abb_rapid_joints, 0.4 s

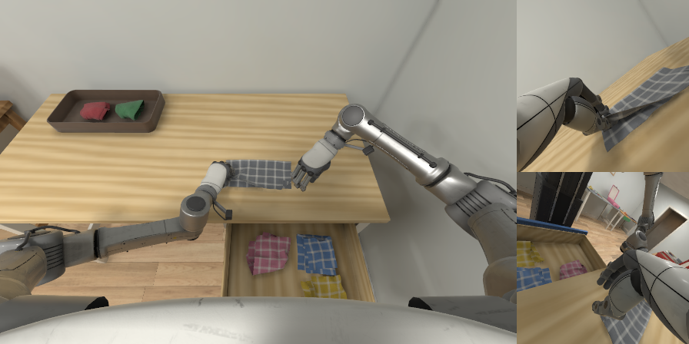R joints 35 43 -39 104 99 -88 -73, 492 -159 913, -8 11 -99, -57 81 14, 32, tips 15 26 134, 25 74 136, 7 75 136, -11 75 132. L joints 23 42 -74 102 -47 -51 102, 559 105 855, 53 -14 -83, -81 21 -55, 0, tips 17 -44 135, 26 -56 136, 7 -53 136, -11 -52 131. Torso joints 834. Base. Head 0 56. Camera 126 0 1520, 56 0 -83, 0 -100 0
T_ROB_R: MoveAbsJ [34.7,43.4,-39.2,103.9,99.5,-87.6,-73.2], vmax, fine, tool0;
T_ROB_R: g_MoveTo 32.2;
T_ROB_R: Set_thumb [14.5,26.1,134.4];
T_ROB_R: Set_index [24.6,74.3,135.7];
T_ROB_R: Set_middle [6.7,74.7,135.7];
T_ROB_R: Set_ring [-11.3,74.8,131.6];
T_ROB_L: MoveAbsJ [22.6,42.3,-73.9,102.5,-46.8,-51.0,101.9], vmax, fine, tool0;
T_ROB_L: g_MoveTo 0.0;
T_ROB_L: Set_thumb [17.3,-43.5,135.3];
T_ROB_L: Set_index [26.1,-56.3,135.8];
T_ROB_L: Set_middle [6.6,-53.3,135.8];
T_ROB_L: Set_ring [-11.4,-51.7,131.3];
Set_torso [833.7];
Set_base [0.0,0.0,0.0];
Set_head [0.1,55.9];

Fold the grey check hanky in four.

T_ROB_R: g_MoveTo 32.4;
T_ROB_R: Set_thumb [14.2,26.2,134.4];
T_ROB_R: Set_index [24.7,74.5,135.2];
T_ROB_R: Set_middle [6.8,74.7,135.7];
T_ROB_R: Set_ring [-11.3,75.0,131.6];
T_ROB_L: g_MoveTo 26.6;
T_ROB_L: Set_thumb [15.4,-28.4,133.7];
T_ROB_L: Set_index [24.8,-73.3,135.2];
T_ROB_L: Set_middle [6.6,-73.1,135.0];
T_ROB_L: Set_ring [-11.4,-69.9,131.2];
Set_base [0.0,-0.1,0.0];
